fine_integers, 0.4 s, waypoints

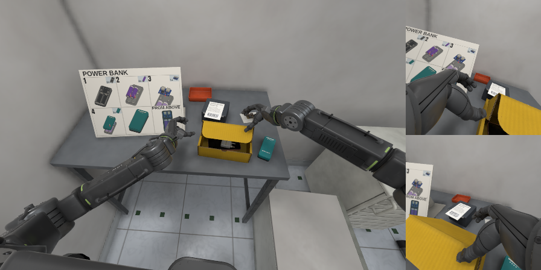R 610 -98 1024, 0 59 -81, 100 4 2, 73, tips 12 -4 104, 20 82 105, 6 82 105, -8 34 56, -18 33 50. L 560 114 1014, 57 -62 -54, -78 -61 -13, 47, tips 12 -9 105, 20 -70 106, 5 -70 105, -8 -34 55, -18 -33 50. Base. Head 7 50. Camera 129 9 1502, 63 8 -77, 12 -99 0
61009,-9783,102410,-18225,-19053,-6181,7344,1225,-400,10425,1996,8220,10521,552,8187,10545,-839,3378,5554,-1829,3302,4985,56016,11450,101411,22206,-11713,12945,4747,1233,-944,10483,2003,-6953,10550,518,-6951,10525,-823,-3354,5541,-1768,-3298,5019,0,0,0,1190,8779

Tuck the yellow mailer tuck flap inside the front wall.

61017,-9687,102344,-18260,-19047,-6275,5842,1005,20,10433,1990,8214,10524,547,8207,10545,-854,3408,5477,-1757,3315,4854,58620,9140,104811,20826,-15518,10043,6005,1225,-195,10469,2005,-7592,10553,520,-7591,10525,-826,-3359,5537,-1748,-3296,5034,-31,14,-9,1182,8780
